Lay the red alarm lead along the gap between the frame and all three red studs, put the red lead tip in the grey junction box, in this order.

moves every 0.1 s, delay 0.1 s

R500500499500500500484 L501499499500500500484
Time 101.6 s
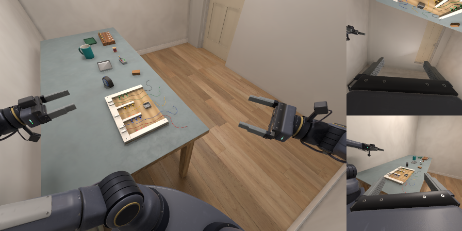C550 R561584332414507551549486586110e595536240 L411583344577507564436516575110e404560241

R492507506500501491500 L509508506500499510500
R479519517500503478468 L521522516499498524467
R470528525500504469500 L530533523499497534500
R469531527500505466460 L531537525498497538460
R471531526499504465471 L528538522497499538467
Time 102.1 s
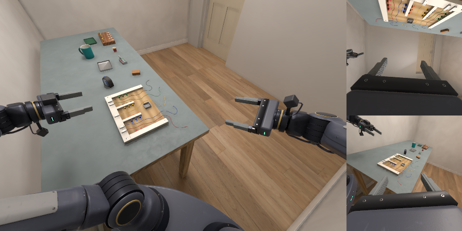C550 R549596342428543555543465583070e591534241 L422597354562544566433484573072e414548246

R472532525498503464467 L525540520496501539463
R475532523498502465500 L521541517495503538500
R477532521497500466500 L519542515493505537500
R478533519495498466482 L517542513491506535500
R480536518493497465500 L516542512489507534500
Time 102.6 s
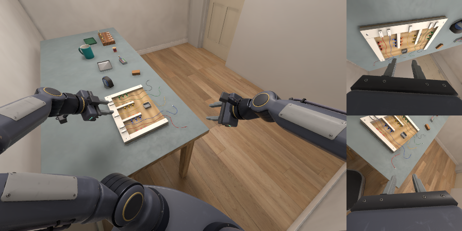C550 R537612352461577551518452586030e579532255 L432617362528578556457459580042e429535261

R482537517491497464484 L515543511488508533500
R484536516490497465500 L514541510487509531500
R484536514488496465500 L513537509488509528497
R485538513486495466500 L508520506493505517500
R485538512484494467500
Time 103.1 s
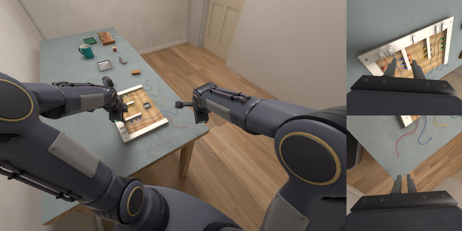C550 R528631361513593533484469594014e544539276 L439637367491593536490463592039e438533285

R484538511481494467500 L499498498500500501500
R485535511482494471500
R492521506489497483500
R499507501497499494500
hold
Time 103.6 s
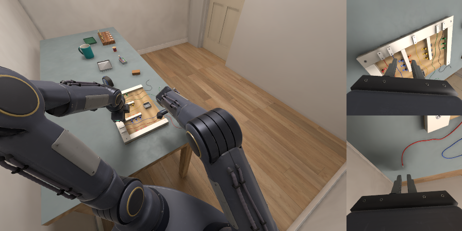C550 R523645365548587514471500596014e522560291 L439636367491593536490463592039e438532285

L501499499
hold
R500499499500500500500
hold
L501498498
hold
